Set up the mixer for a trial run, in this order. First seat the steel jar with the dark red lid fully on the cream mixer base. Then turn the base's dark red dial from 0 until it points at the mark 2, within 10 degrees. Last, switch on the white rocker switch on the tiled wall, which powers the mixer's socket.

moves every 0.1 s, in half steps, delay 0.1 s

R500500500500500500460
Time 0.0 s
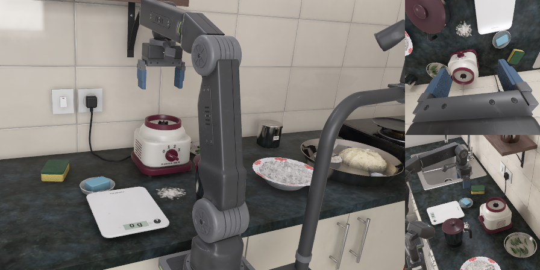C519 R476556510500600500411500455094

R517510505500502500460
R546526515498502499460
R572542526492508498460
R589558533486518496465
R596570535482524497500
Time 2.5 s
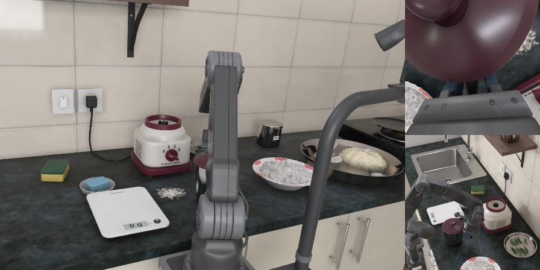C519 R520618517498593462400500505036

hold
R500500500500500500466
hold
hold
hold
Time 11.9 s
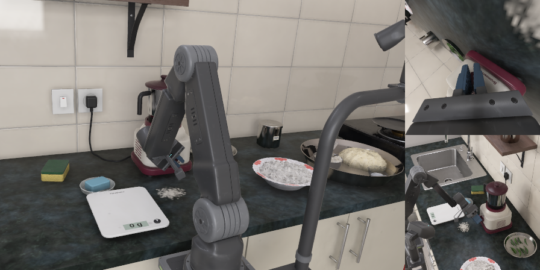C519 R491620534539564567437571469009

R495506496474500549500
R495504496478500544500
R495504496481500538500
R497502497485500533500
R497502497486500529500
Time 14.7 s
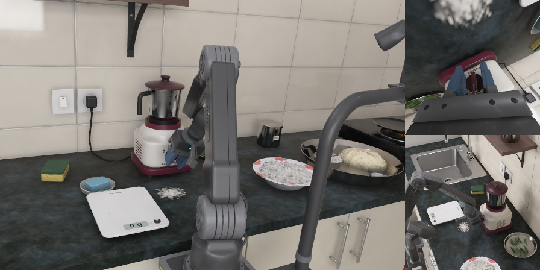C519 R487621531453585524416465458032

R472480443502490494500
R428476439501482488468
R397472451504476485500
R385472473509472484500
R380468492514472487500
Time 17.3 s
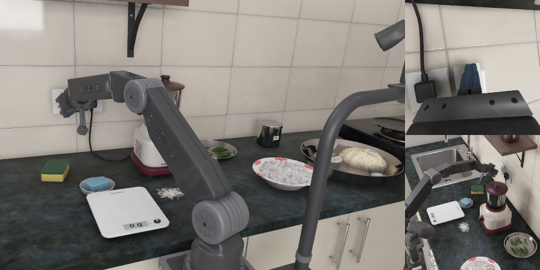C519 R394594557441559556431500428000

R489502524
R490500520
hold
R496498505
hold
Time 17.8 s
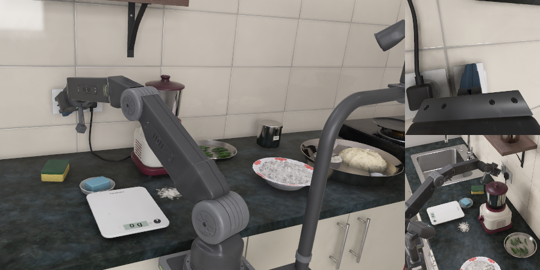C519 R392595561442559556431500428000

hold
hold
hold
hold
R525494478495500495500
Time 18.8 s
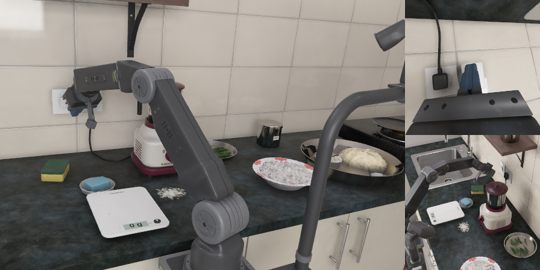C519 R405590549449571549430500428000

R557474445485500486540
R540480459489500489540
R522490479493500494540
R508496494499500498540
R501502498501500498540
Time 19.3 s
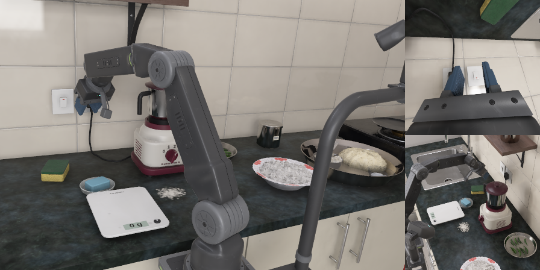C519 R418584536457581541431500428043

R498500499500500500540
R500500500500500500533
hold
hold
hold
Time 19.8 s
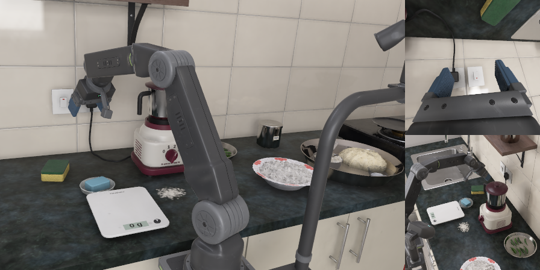C519 R418585536458581541431500428088

hold
hold
hold
hold
hold
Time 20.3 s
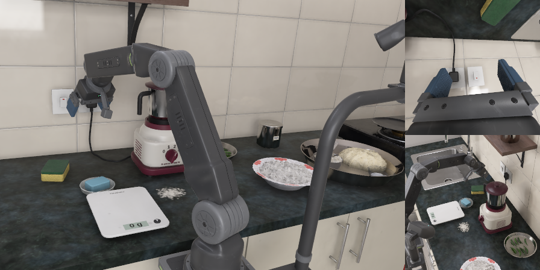C519 R418584536458581541431500428094

hold
hold
hold
hold
hold
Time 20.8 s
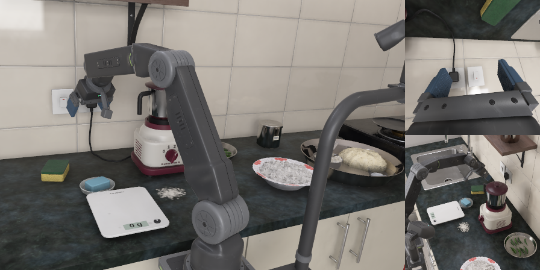C519 R418584536458581541431500428094

hold
hold
hold
hold
hold
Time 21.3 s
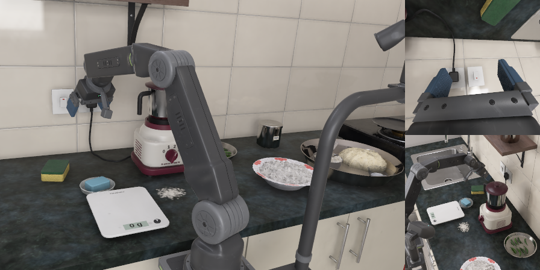C519 R418584536458581541431500428094

hold
hold
hold
hold
hold
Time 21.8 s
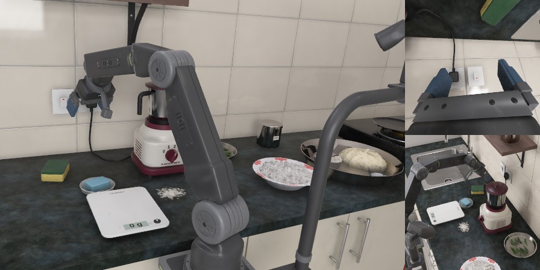C519 R418584536458581541431500428094

hold
hold
hold
hold
hold
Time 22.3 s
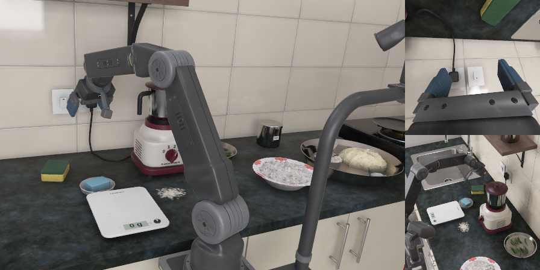C519 R418584536458581541431500428094

hold
hold
hold
hold
hold
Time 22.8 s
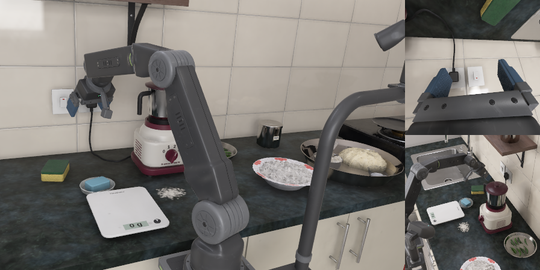C519 R418584536458581541431500428094

hold
hold
hold
hold
hold
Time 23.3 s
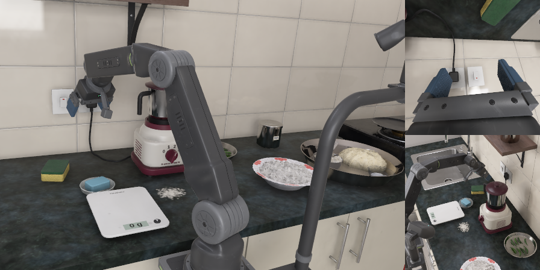C519 R418584536458581541431500428094

hold
hold
hold
hold
hold
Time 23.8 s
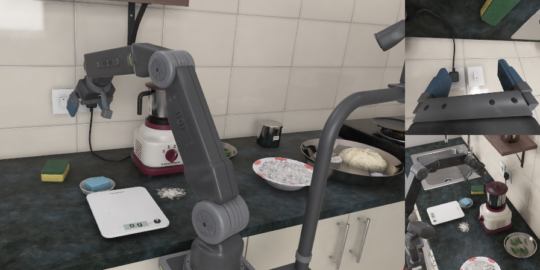C519 R418584536458581541431500428094

hold
hold
hold
hold
hold
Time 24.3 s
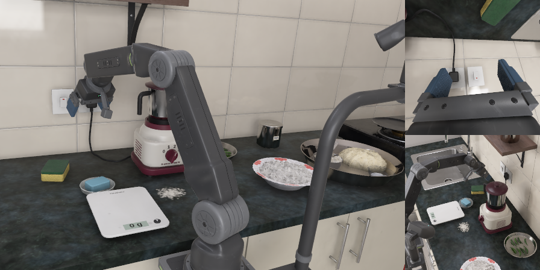C519 R418584536458581541431500428094

hold
hold
hold
hold
hold
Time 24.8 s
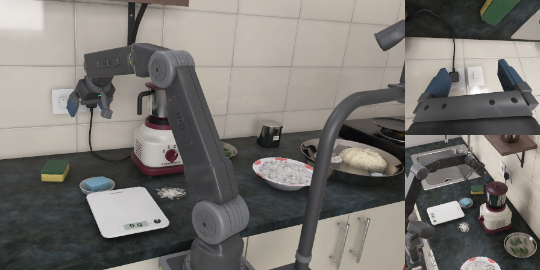C519 R418584536458581541431500428094

hold
hold
hold
hold
hold
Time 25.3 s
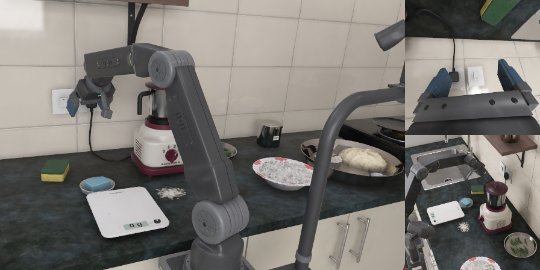C519 R418584536458581541431500428094

hold
hold
hold
hold
hold
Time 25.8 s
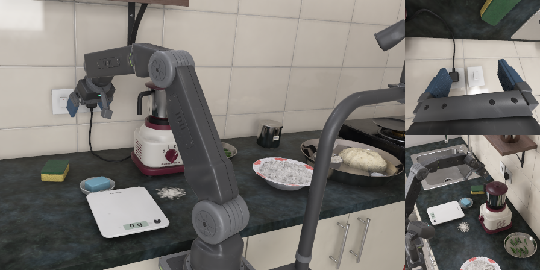C519 R418584536458581541431500428094

done
